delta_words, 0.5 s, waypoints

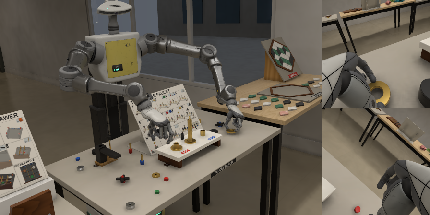R -31 545 1266, 0 100 0, 80 1 -60, 38, tips 13 14 127, 16 88 129, 6 47 80, -11 43 71. L 358 698 1718, -33 90 -27, -62 0 78, 28, tips 15 -20 124, 18 -80 124, 7 -48 70, -11 -45 62. Base. Camera 717, -2 30 95, 100 6 0

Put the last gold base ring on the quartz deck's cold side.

R right 0t500500500i500500500m500500500r500500499 L left 20 up 60 near 20 close 15t502471491i504530486m500499498r500500500
